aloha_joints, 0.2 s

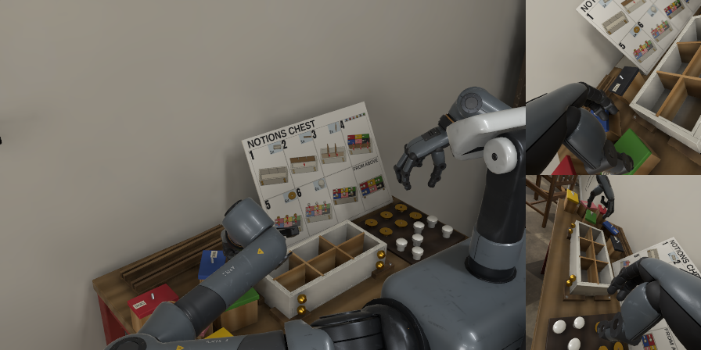R joints 12 82 9 110 112 -81 -35, 496 -351 209, 0 2 -100, 48 88 2, 43, tips 17 17 124, 26 77 125, 6 77 124, -13 40 67. L joints 49 70 -52 133 49 -69 58, 527 116 133, 1 -1 -100, -95 31 -1, 66, tips 17 -5 123, 27 -88 124, 6 -88 124, -13 -41 66. Torso joints 585. Base. Camera -333 623 936, 73 -47 -50, -54 -84 0
[0.849, 1.221, -0.910, 2.327, 0.855, -1.208, 1.016, 0.69, 0.017, -0.005, 0.123, 0.027, -0.088, 0.124, 0.006, -0.088, 0.124, -0.013, -0.041, 0.066, 0.205, 1.429, 0.150, 1.923, 1.962, -1.407, -0.611, 0.45, 0.017, 0.017, 0.124, 0.026, 0.077, 0.125, 0.006, 0.077, 0.124, -0.013, 0.040, 0.067, 0.585, 0.000, 0.000, 0.000]

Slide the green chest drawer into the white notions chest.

[0.814, 1.240, -0.915, 2.355, 0.773, -1.322, 1.205, 0.69, 0.017, -0.005, 0.123, 0.027, -0.088, 0.124, 0.006, -0.088, 0.124, -0.013, -0.041, 0.066, 0.208, 1.429, 0.147, 1.922, 1.961, -1.407, -0.611, 0.45, 0.017, 0.016, 0.123, 0.026, 0.077, 0.125, 0.006, 0.076, 0.125, -0.013, 0.040, 0.066, 0.585, 0.000, 0.000, 0.000]
